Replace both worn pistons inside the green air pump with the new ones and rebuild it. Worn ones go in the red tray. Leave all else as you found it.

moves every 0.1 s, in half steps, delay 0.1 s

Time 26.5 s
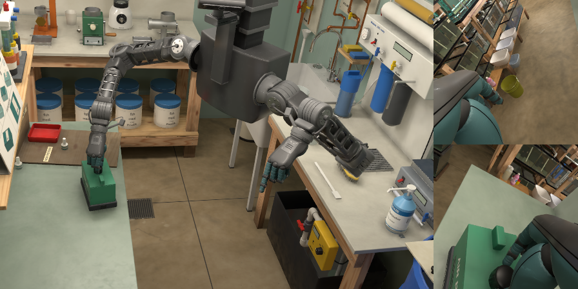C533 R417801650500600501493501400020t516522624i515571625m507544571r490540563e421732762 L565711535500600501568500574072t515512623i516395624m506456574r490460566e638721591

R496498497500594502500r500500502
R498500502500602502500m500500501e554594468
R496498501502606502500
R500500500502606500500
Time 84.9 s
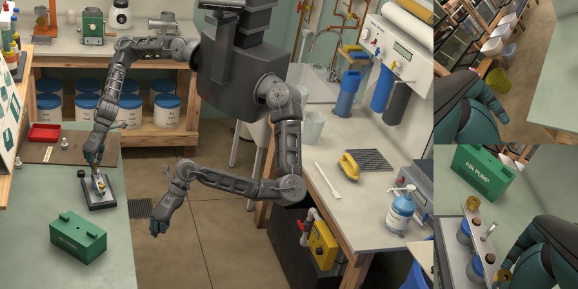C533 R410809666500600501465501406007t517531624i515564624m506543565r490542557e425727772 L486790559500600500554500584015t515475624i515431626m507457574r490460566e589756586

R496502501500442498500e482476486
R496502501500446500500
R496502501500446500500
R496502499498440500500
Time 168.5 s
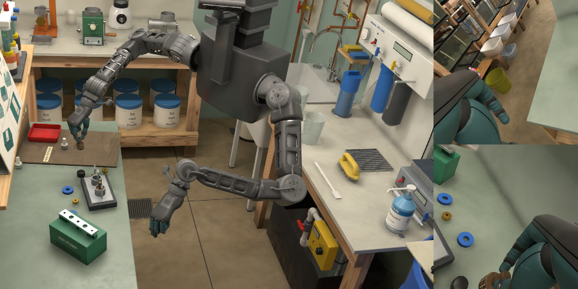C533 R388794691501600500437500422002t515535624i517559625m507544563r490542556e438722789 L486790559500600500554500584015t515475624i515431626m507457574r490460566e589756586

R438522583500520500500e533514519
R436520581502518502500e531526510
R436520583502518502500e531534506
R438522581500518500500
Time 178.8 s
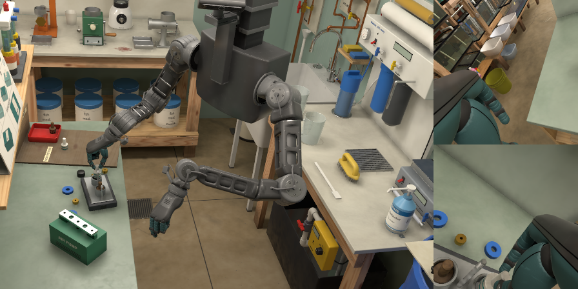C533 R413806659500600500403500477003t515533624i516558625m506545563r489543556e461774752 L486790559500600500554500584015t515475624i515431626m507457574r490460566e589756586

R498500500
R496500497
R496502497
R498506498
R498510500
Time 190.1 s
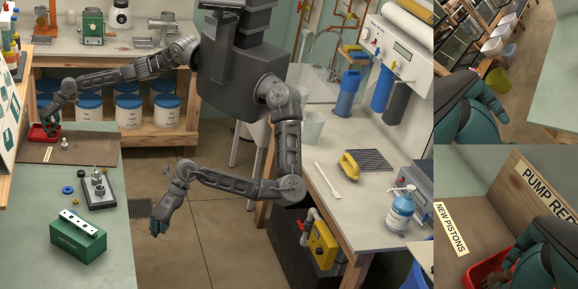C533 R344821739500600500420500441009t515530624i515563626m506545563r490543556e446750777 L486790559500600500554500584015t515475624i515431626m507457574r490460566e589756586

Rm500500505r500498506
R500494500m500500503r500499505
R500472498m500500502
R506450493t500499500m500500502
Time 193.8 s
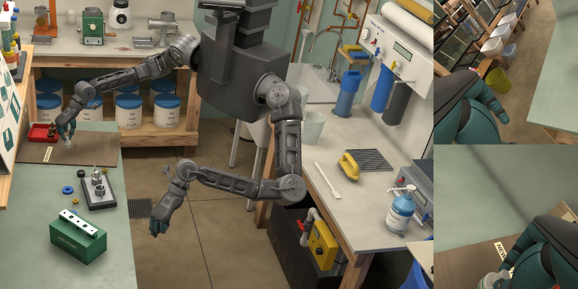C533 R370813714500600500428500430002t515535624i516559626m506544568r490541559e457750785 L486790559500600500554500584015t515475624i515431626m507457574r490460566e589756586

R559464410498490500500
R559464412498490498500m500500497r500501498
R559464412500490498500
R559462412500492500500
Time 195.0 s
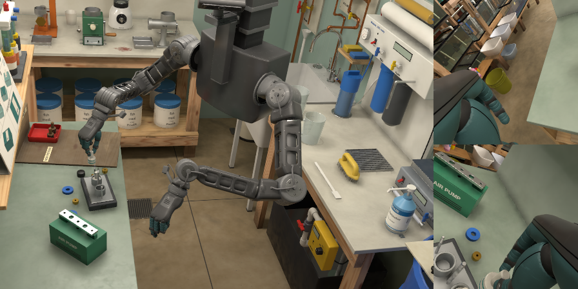C533 R409789657500600500444500417002t515534624i516558626m507545563r490543555e447761765 L486790559500600500554500584015t515475624i515431626m507457574r490460566e589756586

R556498418498492500500
R538544445500494500500
R517580475
R507586495
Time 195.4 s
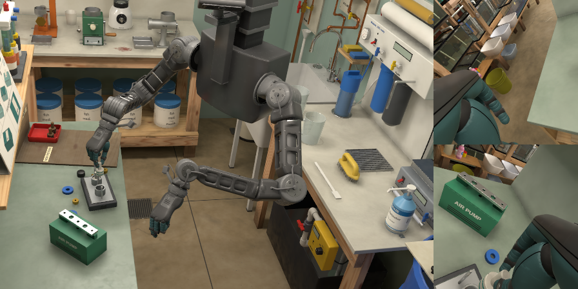C533 R420793643500600500449500414002t515534624i516558626m507545563r490543555e446767751 L486790559500600499554500584015t515475624i515431626m507457574r490460566e589756586

R504570501
R500538500
R500514502
R498500502
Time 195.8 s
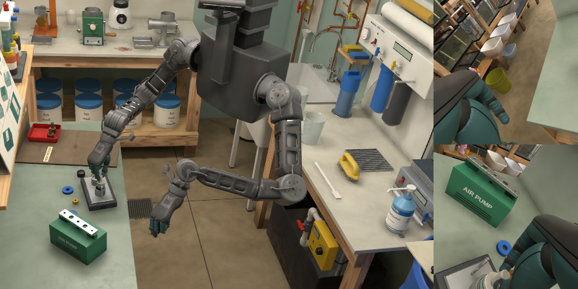C533 R420805643500600500449500414002t515534624i516558626m507545563r490543555e451769752 L486790559500600500554500584015t515475624i515431626m507457574r490460566e589756586

hold
hold
hold
R498500500498500502500
R496500499497500504500
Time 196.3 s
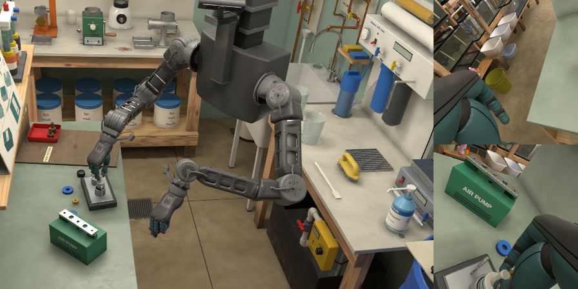C533 R420805643500600500449500414002t515534624i516558626m507545563r490543555e451769752 L486790559500600500554500584015t515475624i515431626m507457574r490460566e589756586

R496502499
R498506500
R500510500
R502512500
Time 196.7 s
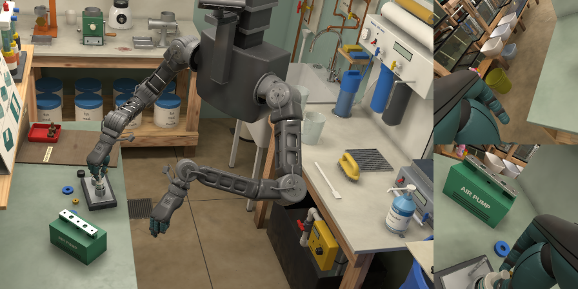C533 R419806643499600499449498414002t515534624i516558626m507545563r490543555e451769753 L486790559500600500554500584015t515475624i515431626m507457574r490460566e589756586

R500512500
R500510498
R500510500
R500510500
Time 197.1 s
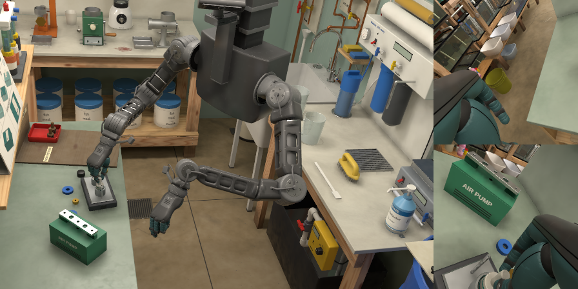C533 R419809642499600499449498414002t515534624i516558626m507545563r490543555e452769753 L486790559500600500554500584015t515475624i515431626m507457574r490460566e589756586

R500510500
R500510500
R500510500
R500510500
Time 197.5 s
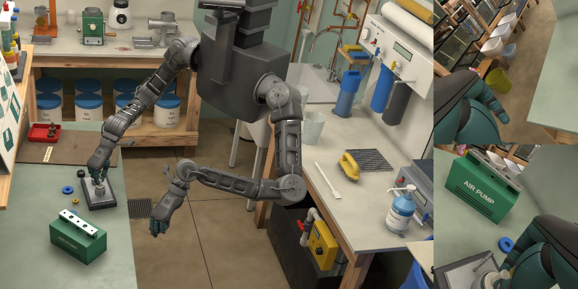C533 R419811643499600499449498414002t515534624i516558626m507545563r490543555e453770753 L486790559500600500554500584015t515475624i515431626m507457574r490460566e589756586

R500510500
R500510500
R500510500
R500510500
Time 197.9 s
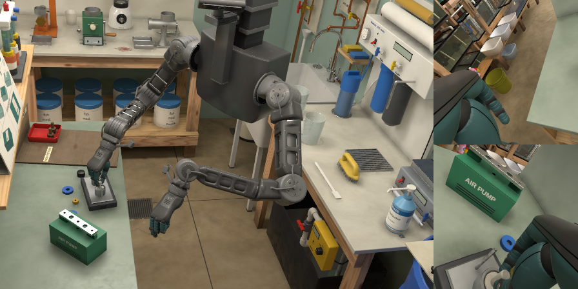C533 R419813643499600499449498414002t515534624i516558626m507545563r490543555e453770753 L486790559500600500554500584015t515475624i515431626m507457574r490460566e589756586

R500508500
hold
R500500500
hold
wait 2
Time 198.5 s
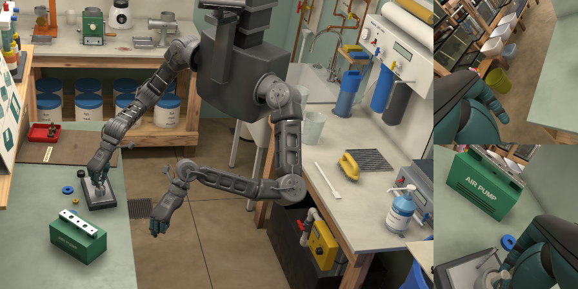C533 R419814642499600499449498414004t515533624i516559626m507545563r490543555e453770753 L486790559500600500554500584015t515475624i515431626m507457574r490460566e589756586

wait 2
Rt501506498i501494498
Rt500501500i500499500
R500502500t500498500i500502500
Rt500496500i500504500
Rt500492500i499508500m500500502r500499502
Rt500481500i499520500r500499505
Rt500484500i499517500m500499507r500499505
Rm500500506r500499505
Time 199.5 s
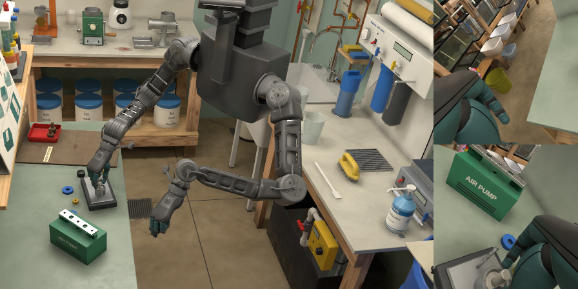C533 R419814642499600499449498414023t515520625i515573626m507545564r490542559e453770753 L486790559500600500554500584015t515475624i515431626m507457574r490460566e589756586

Rt500497500m500500506r500499505
Rm500499505r500499505
hold
hold
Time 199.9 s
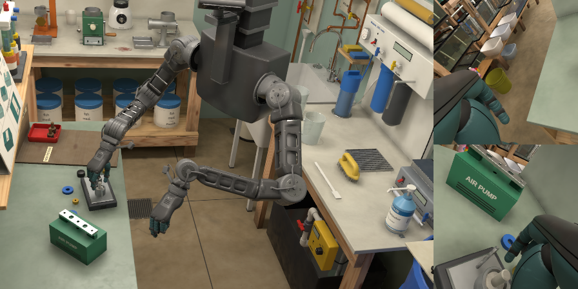C533 R419814642499600499449498414032t515514625i515580626m507544573r490540565e453770753 L486790559500600500554500584015t515475624i515431626m507457574r490460566e589756586

hold
Rm500500501
R500488500
R500458500
R494428501
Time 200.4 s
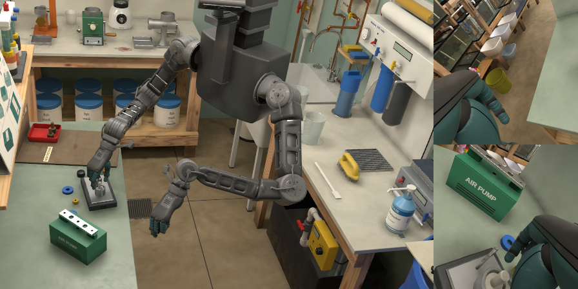C533 R420812642499600499449498414032t515514625i515580626m507543574r490540566e453770753 L486790559500600500554500584015t515475624i515431626m507457574r490460566e589756586

R483414503500498502500
R465432509
R438482516500496500500
R418534522500492498500
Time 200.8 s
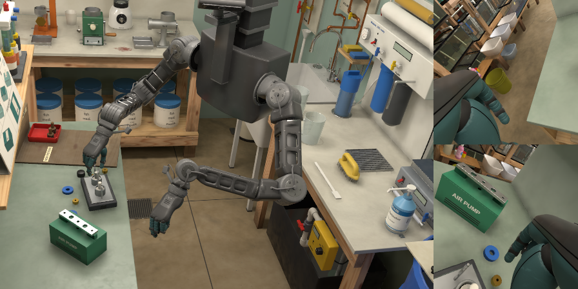C533 R414798644498600498450497413032t515514625i515580626m507543574r490540566e448767753 L486790559500600500554500584015t515475624i515431626m507457574r490460566e589756586

R416564523500492498500
R422576521500494500500
R427580520502494500500
R430576520502494500500
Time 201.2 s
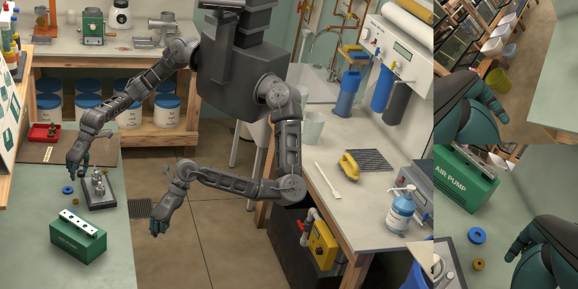C533 R396811648499600499455499411032t515514625i515580626m507543574r490540566e443763754 L486790559500600500554500584015t515475624i515431626m507457574r490460566e589756586

R439562516500496500500
R459544512500498500500
R481520504
hold
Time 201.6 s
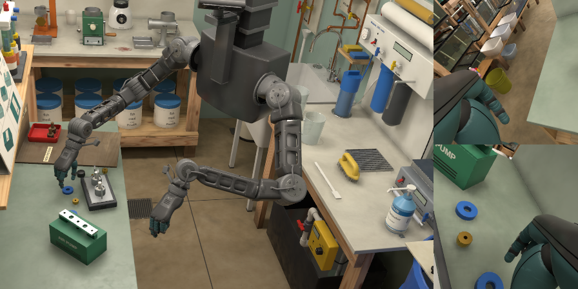C533 R385823651500600500458500409032t515514625i515580626m507543574r490540566e441763751 L486790559500600500554500584015t515475624i515431626m507457574r490460566e589756586

hold
R502500500
hold
R502508500
R502524502500498498500
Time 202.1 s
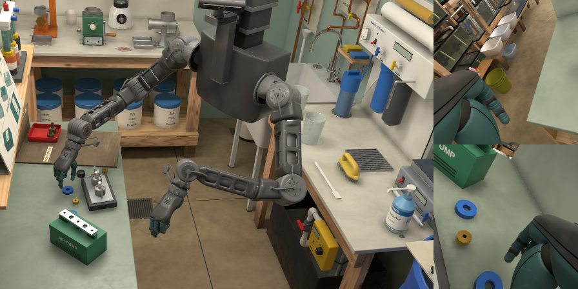C533 R385823651499600500457499409032t515514625i515580626m507543574r490540566e440763750 L486790559500600500554500584015t515475624i515431626m507457574r490460566e589756586

R503538505
R501540504
R502534502
hold
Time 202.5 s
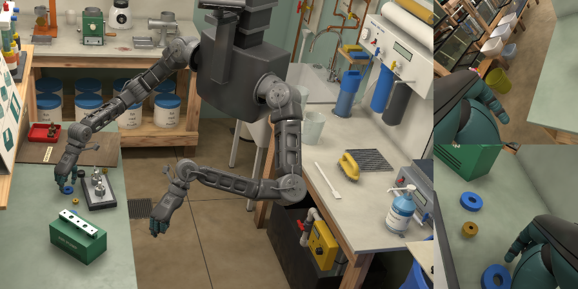C533 R386830651500600500458500409032t515514625i515580626m507543574r490540566e441764749 L486790559500600500554500584015t515475624i515431626m507457574r490460566e589756586

R500504500
hold
hold
Rt500505500i500494500
hold
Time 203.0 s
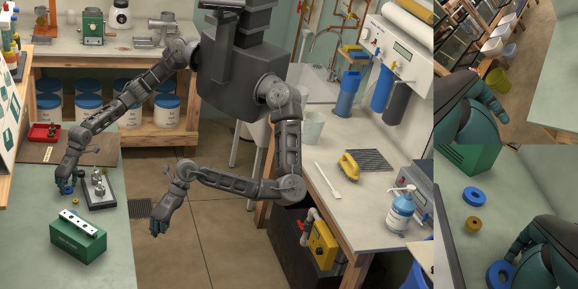C533 R386832652500600500458500409032t515514625i515580626m507543574r490540566e442764748 L486790559500600500554500584015t515475624i515431626m507457574r490460566e589756586

Rt500505500i500494500
Rt500504500i500495500
Rt500501500i501497500
Rt500505499i501493499m500500499r500500499
Rt501511498i502488498m500500497r500500497
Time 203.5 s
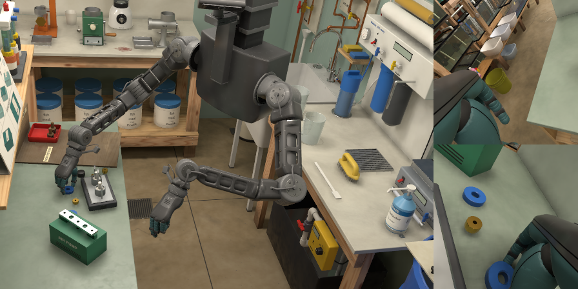C533 R386832652500600500458500409025t515519625i515574626m507543574r490540566e442764748 L486790559500600500554500584015t515475624i515431626m507457574r490460566e589756586

Rt501514497i501486497
R500498500m500500497r500500497
R500496500t501514497i502485496m500500497r500500497
R504486501i502485497m500500497
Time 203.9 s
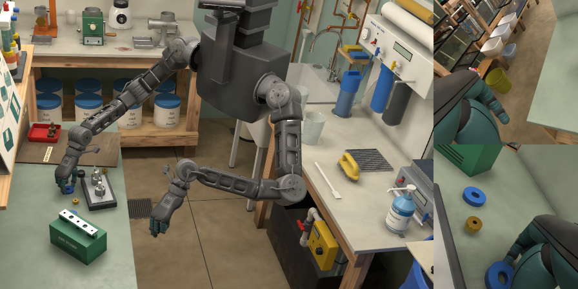C533 R386832651500600500458500409023t515520624i515572626m507543571r490540563e442764748 L486790559500600500554500584015t515475624i515431626m507457574r490460566e589756586

R514462503m500500497r500500497
R527440508500498500500
R547428512500494500500m500500497r500501497
R562424515500494500500
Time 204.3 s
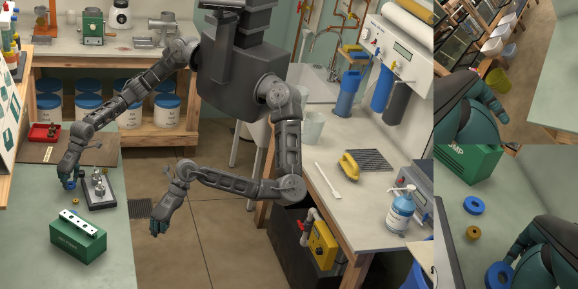C533 R389824652500600500459500409023t515520624i515572626m507543568r490540559e442763753 L486790559500600500554500584015t515475624i515431626m507457574r490460566e589756586

R569420514500494500500m500500497r500501498
R569420514500492498500
R566420516500492498500
R560438515502494498500m500501499r500501499
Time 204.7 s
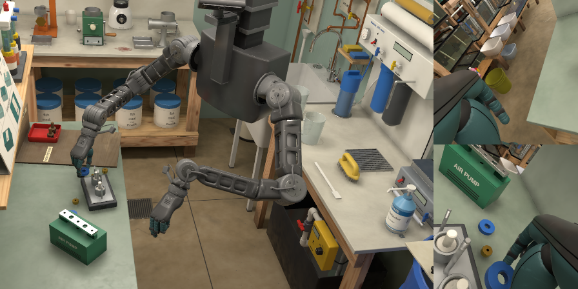C533 R403808656500600500463499407023t515520624i515572626m507543564r490542557e442758764 L486790559500600500554500584015t515475624i515431626m507457574r490460566e589756586

R547480510502496498500
R529520506
R516546503498498500500
R504548501
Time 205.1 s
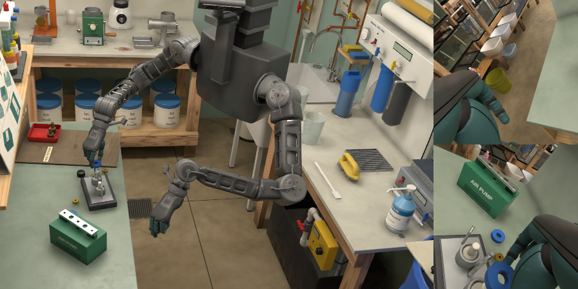C533 R413802658500600501466501406023t515520624i515572626m507544563r490543556e444755769 L486790559500600500554500584015t515475624i515431626m507457574r490460566e589756586

R500528500
hold
hold
hold
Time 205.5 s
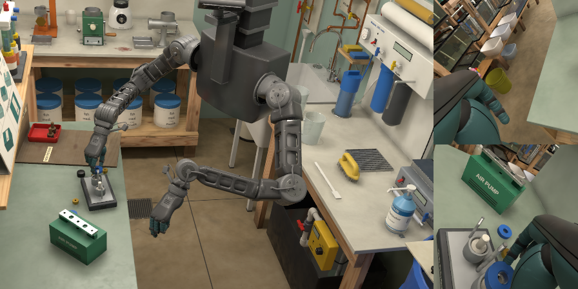C533 R413808659500600500467500406023t515520624i515572626m507544563r490543556e446757769 L486790559500600500554500584015t515475624i515431626m507457574r490460566e589756586

R496500499
R495500497
R496504497
R500508498
R500510500
